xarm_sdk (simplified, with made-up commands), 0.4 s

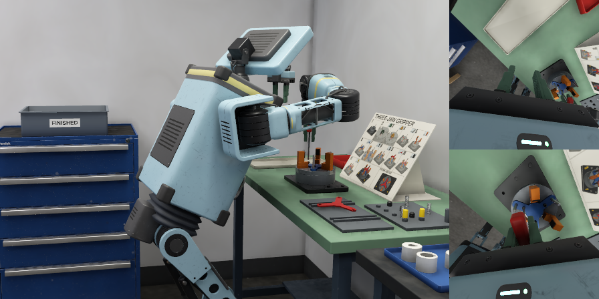R 439 75 178, 0 0 -100, 84 -55 0, 17. L 455 359 306, 0 0 -100, 49 -87 0, 38. Base. Camera -628 -1768 487, 36 92 -17, 93 -36 1
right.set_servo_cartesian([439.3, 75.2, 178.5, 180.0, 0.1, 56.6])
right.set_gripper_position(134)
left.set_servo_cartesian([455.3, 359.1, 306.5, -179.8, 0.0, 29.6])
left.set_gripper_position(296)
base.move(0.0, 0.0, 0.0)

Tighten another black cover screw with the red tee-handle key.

right.set_servo_cartesian([439.5, 75.6, 172.7, 180.0, 0.1, 56.6])
right.set_gripper_position(59)
base.move(-0.1, 0.1, 0.0)
